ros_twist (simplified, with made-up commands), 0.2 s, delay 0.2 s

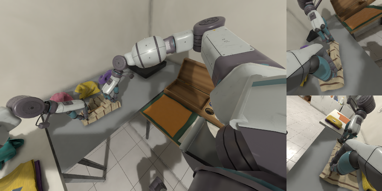R 627 -211 899, 0 0 -100, 9 100 0, 0, tips 22 54 153, 31 65 155, 4 61 155. L 645 -8 887, 0 0 -100, -13 99 0, 0, tips 18 -51 153, 26 -62 155, 6 -60 155. Base. Head -45 48. Camera 185 -55 1408, 47 -47 -74, -71 -71 0

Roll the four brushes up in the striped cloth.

right_twist: {linear: {x: -0.007, y: 0.000, z: 0.000}, angular: {x: 0.00, y: 0.00, z: 0.00}}
right_gripper: {position: 0.001}
right_thumb: {thumb_x: 0.000, thumb_y: 0.000, thumb_z: 0.000}
right_index: {index_x: 0.000, index_y: 0.000, index_z: 0.000}
right_middle: {middle_x: 0.000, middle_y: 0.000, middle_z: 0.000}
left_twist: {linear: {x: 0.000, y: 0.000, z: 0.000}, angular: {x: 0.00, y: 0.00, z: 0.00}}
left_gripper: {position: 0.000}
left_thumb: {thumb_x: 0.000, thumb_y: 0.000, thumb_z: 0.000}
left_index: {index_x: 0.000, index_y: 0.000, index_z: 0.000}
left_middle: {middle_x: 0.000, middle_y: 0.000, middle_z: 0.000}
cmd_vel: {linear: {x: 0.000, y: 0.000}, angular: {z: 0.00}}
head: {pan: 0.00, tilt: 0.00}
